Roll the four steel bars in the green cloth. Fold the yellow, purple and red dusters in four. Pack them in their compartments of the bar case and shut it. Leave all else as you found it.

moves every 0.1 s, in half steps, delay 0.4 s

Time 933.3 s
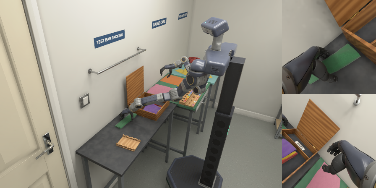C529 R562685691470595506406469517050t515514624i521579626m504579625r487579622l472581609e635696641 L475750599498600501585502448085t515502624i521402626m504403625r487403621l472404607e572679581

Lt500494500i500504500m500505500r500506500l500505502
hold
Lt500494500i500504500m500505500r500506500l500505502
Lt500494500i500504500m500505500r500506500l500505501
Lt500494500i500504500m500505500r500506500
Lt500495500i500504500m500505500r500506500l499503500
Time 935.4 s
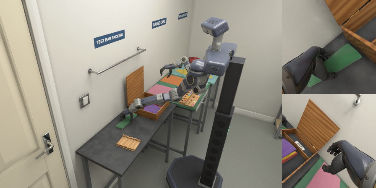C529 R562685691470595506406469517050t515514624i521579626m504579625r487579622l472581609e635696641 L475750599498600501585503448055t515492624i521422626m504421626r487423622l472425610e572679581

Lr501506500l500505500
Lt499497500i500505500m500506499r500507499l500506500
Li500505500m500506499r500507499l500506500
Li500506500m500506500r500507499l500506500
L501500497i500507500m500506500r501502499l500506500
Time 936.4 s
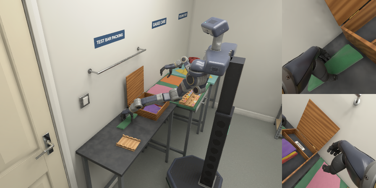C529 R562685691470595506406469517050t515514624i521579626m504579625r487579622l472581609e635696641 L475750599498600502585503448055t516499624i521429626m503429626r487432622l472441610e572679581

hold
hold
hold
hold
hold
hold
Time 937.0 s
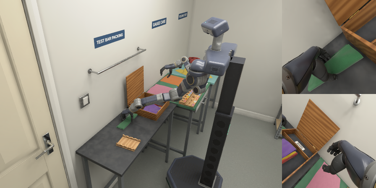C529 R562685691470595506406469517050t515514624i521579626m504579625r487579622l472581609e635696641 L475750599498600501585503448053t516498624i521429626m504430626r487432621l472435609e571679581

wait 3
L501500497
L501498497
L501494497
L501490497
L502488499
L502490499t500473498i500514497m500508498r500501500l500501500
L500490500t500480498l500503500
L498486501t499487499i500510498m500507499r500500501
L500486500t499489499i500507499m501508499l500505500
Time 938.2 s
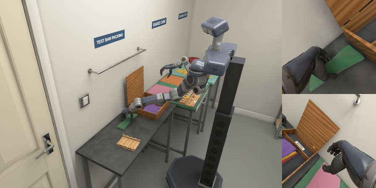C529 R562685691470595506406469516050t515514624i521579626m504579625r487579622l472581609e635696641 L475749599498600501585503448048t516494625i521431625m504431625r488435621l472435609e572679581

L501484497t500494499i500504500m500506500l500506500
L501484497t500494499i500506500m500506500r500501500l500506500
L502486499t500492499i500506500m500506500r500502499l501505500
L502488499t500492499i500506499m500506499l501505500
L502492499t499500502i500498502m500501501r500503500l500502500
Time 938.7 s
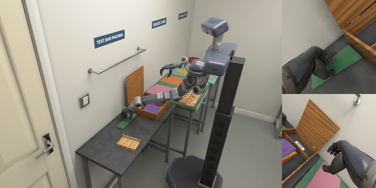C529 R562685691470595505406469516050t515514624i521579626m504579625r487579622l472581609e635696641 L475746599498600501585503448023t516479624i521442624m504439624r488435622l472440609e572678582

Lt499499502i500500502m500503501r500503501l500504500
Lt499498502m500503501r500504501l500504500
Lt500494500i500503500r500505500l500499500
Lt500493500r500506500l500498500
Lt500493500r500506500 B500506500
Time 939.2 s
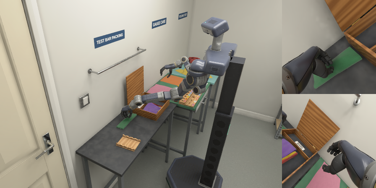C529 R562685691470595506406469517050t515514624i521579626m504579625r487579622l472581609e635696641 L475743599498600502585503448009t515471624i521447625m504446625r488438621l472447609e573678582

Lt500494500r500505500 B500518500
Lt500494500r500504500 B501533500
Lt500494498i500503499m500501499 B501546500
Lt502485494i499508497m500504498 B501553500
Lt503478490i499512495m501505497 B501555501
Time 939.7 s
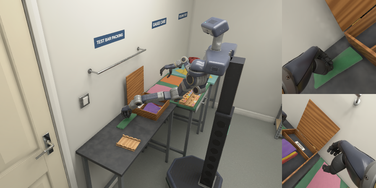C529 R561685690469595505406469517050t515514624i521579626m504579625r487579622l472581609e634696640 L475743598498600501585503448000t515463625i521450625m504450625r488446622l472447609e573678582

Lt502488496i500507497m500502499 B501550501
Lt501498500i500503499m500500501 B500540500
Lt500500499i500502499 B500526500
Lt500499499 B500511500
hold
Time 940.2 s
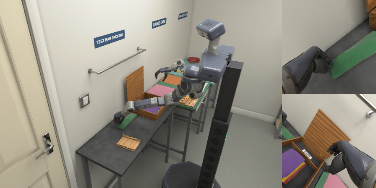C529 R546685666470595506406469516050t515514624i521579626m504579625r487579622l472581609e622696619 L460743574498600502585503448000t515457623i521449626m504451624r488449622l472447609e560678561

hold
hold
hold
hold
hold
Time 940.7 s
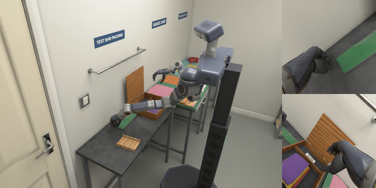C529 R543685659470595505406469516050t515514624i521579626m504579625r487579622l472581609e616696609 L456743567498600501585503448000t515459623i522449625m504451625r488449622l472447609e554678551

hold
hold
R495500491t500499500i500501500m500501500r500501500l500501500 L503498501t501497500m500499500l500499500
R487502482497502499500t500498500i500502500m500502500r500502500l500502500 L504498500502500499500t500508502i500491502m500490502r499489502l498490502
R479504473 L504498500503498498500t500529503i501473503m499471503r499471503l497473502
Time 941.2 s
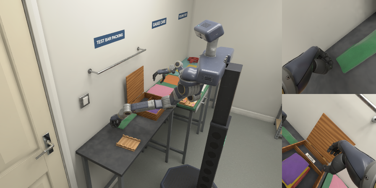C529 R542685659470595506406469516050t515514624i521579626m504579625r487579622l472581609e616696609 L456743567498600502585503448000t515459623i522449625m504451625r488449622l472447609e554678551

R474506467496504498500t500498500i500502500m501503500r500503500l501503500 L504498500503498498500t500542500i501463501m500456500r499462501l499462498
R469508463496504498500t500498500 L506496503505500497500t500535499i499465498r501471499
R466510462496504498500t500497500i500503500m500503500r500503500l500503500 L506496503505500497500i499478497l503482495
R465512460496504498500 L506498503505498497500i499490498m500493499r501490497l502492497
R467512459495504496500t500497500i499503500m500503500r500503500l500502500 L506498503505498497500m500497499l501495498
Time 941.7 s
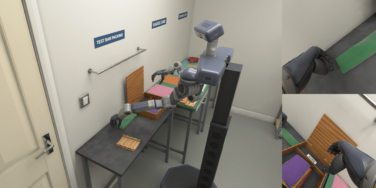C529 R539686655470595504406470518053t515513624i521581626m504581625r487581622l472583609e616696608 L457743568499600503586503449029t515476627i522432628m503432628r486429625l469429612e554678551

R465512460494504497500m500502500 L506498503505498497500
R466514462495504499500t500497500i500503500m500502500r500503500l500501500 L506498503
R466516462496504498500l500502500 L506498503503498498500
R466516462496504498500t500497500i500503500m500503500r500502500l501501500 L508498502505498497500
R465514465495504499500m500502500l500502500 L508498502505500497500
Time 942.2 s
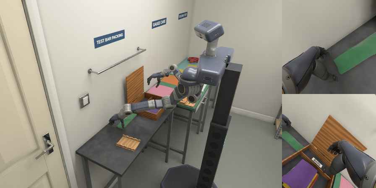C529 R529689645474597501406474523060t515509624i521584626m504585625r487585622l472587609e615696606 L458742569502600507586502450085t515503625i521403625m504403625r487403621l472402606e554678551

R467516464495504499500t500497500i500502500m500503500r500502500l500502499 L506500503505500497500
R468518465496504498500t500498500 L506498503506498499500
R468520465496504498500t500497500i500502500m500503500r500503500l500504499 L506498503505498497500
R466518466495504499500t500498500 L506500503505498497500
R466520466495504499500t500498500i500503500m500502500r501503500l499505498 L505498504505498497500
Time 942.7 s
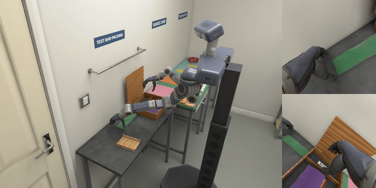C529 R520694635476597497407478528067t515506624i521588626m504588625r487588622l473590609e614696605 L460742570504599511587502451085t515503625i521403625m504403625r487402621l472402606e555678551

R467520468496504498500 L506500503503500498500
R468520470496504498500m500501500r500501500 L506500503503500498500
R467520468496504498500 L508502502505500497500
R467522468499504498500 L506502503505498497500
R468524470501506497500 L506504503505498497500
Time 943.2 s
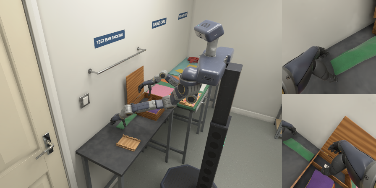C529 R510700625479597494407482532073t515503624i521591626m504591625r488592622l473591609e610695605 L461742572506598516588503452085t515503625i521403625m504403625r487402621l472402606e555678551

R468526470498506497500 L508504505506500499500
R468526470498504497500 L506504503504500500500
R469528472499504498500t500499500 L504502502503498498500
R470530473499504498500 L504502502503500498500
R469532474499504498500 L504502502503500498500
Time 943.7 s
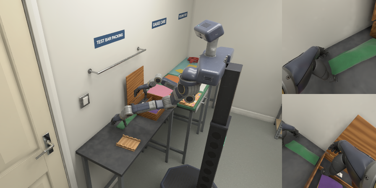C529 R500707616482598492408486537075t515502624i521592626m504592625r487592622l473590609e604694605 L463743573508597521588503453085t515503625i521403625m504403625r487402621l472402606e555678551

R469530474498506497500 L503506501
R469532474 L503512501
R469534474499504498500 L503516501
R470534476499506498500 L502518499
R472532477499504498500 L502516499
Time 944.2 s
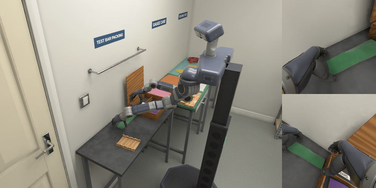C529 R492715610484598492409489541075t515501624i521592626m504592625r487592622l473590609e600692605 L463744574510597524589502454085t515503625i521403625m504403625r487402621l472402606e555678551

R476528479499504498500 L503514498
R482522485499504498500 L503510498
R487516489 L502508499
R494510494
R499502498500500500500
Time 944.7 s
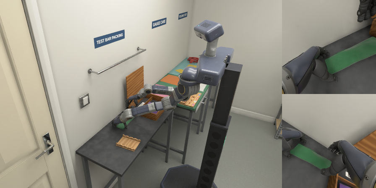C529 R483724603487599491411492545075t515501624i521592626m504592625r487592622l473590609e592689603 L463749574510597524589502454085t515503625i521403625m504403625r487402621l472402606e554679549

R502498499
Lm500499501
Lt500497500i500504500m500505501r500505500l500503501
Li500505500r500506500l500504502
Lt500497500i500505500m500505500r500506500l500502501
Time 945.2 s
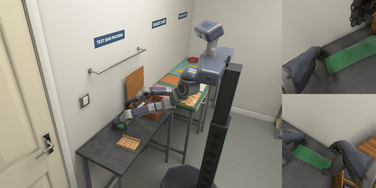C529 R481728602487599491412493546075t515501624i521592626m504592625r487592622l473590609e589688602 L463750574510597524589503454085t515503625i521403625m504403625r488402621l472402606e554679549

Lt500497500i500505500m500505500r500506500l500504502
Lt500497500i500505500m500505500r500506500
Lt500497500i500505500m500505500r500506501l500504502
Li500505500m500505500r500506501l501504501
Lt500497499i500505500m500505500r500506500l500505501
L504502500i500505500m500505500r500505500l500503500
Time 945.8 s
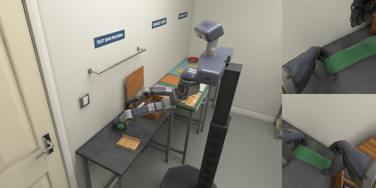C529 R481728601487599491412493546075t515501624i521592626m504592625r487592622l473590609e589688602 L463750574509597524589503454076t515500625i521409625m504407625r488409621l472406607e554679549

Lt500497500i500505500m500505500r500505500l499500499
Lt500494500i500505500m500505500r500505500l499498498
Lt500494500i500505500m500505500l499497498
Lt500495500i500505500m500505500r500505500
Lt500495500i500505500m500505500r499505500l500503499
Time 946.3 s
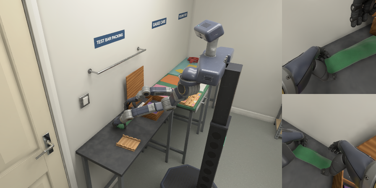C529 R481728601487599491412493546075t515501624i521592626m504592625r487592622l473590609e589688602 L463750574509597524589503454064t515495624i521417625m504414625r488416621l473416611e554679549

Lt500495500i500505500m500505500l500505500
Lt500495500i500505500m500505500r500505500l500506500
Lt500496500i500505500m499505500r500505500l500506500
Lt500496500i500505500m499505500l500506500
Lt500496500i500505500m500505500r500505500l500506500
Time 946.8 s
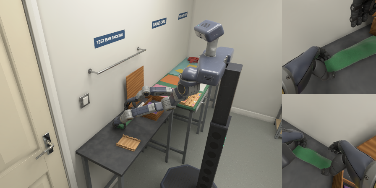C529 R481727601487599491412493546075t515501624i521592626m504592625r487592622l473590609e589688602 L463750574509597524589503454048t515487624i521426625m505422625r488421621l473417609e554679549

Lt500496500i500505500m500505500l500506500
Lt500496500i500505500m500505500r500504500l500505500
Lt500496500i500505500m500505500r500504500l500505500
Lt500495500i500506500m500505500r500504500l500505500
Lt500495500i500506500m500505500r500504500l500505500
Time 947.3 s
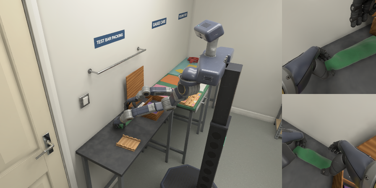C529 R481727601487599491412493546075t515501624i521592626m504592625r487592622l473590609e589688602 L463750574509597524589503454035t515481624i521433625m504429625r488426621l473426609e554679549

Lt500495500i500506500m500505500r500504500l500505500
Lt500495500i500506500m500504500r500504501l500505500
Lt500495500i500507499m500504500r500504501l500505500
Lt500495500i500507499m500504500r499504500l500505500
Lt500495500i500506499m500505500r499505500l500505500
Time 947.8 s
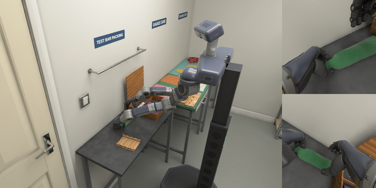C529 R481727601487599491412493546075t515501624i521592626m504592625r487592622l473590609e589688602 L463750574509597524589503454021t515475624i521441626m504436625r488431621l472434609e554679549

Lt500495500i500505499m500505500r500505500l500505500
Lt500494500m500505500r500505500l500505500
Lt500493500m500505500r500505500l500505500
L505502497t499492499m500505500r500505500l500505500
Lt500494499i499504499m500505500r500505500l500504500
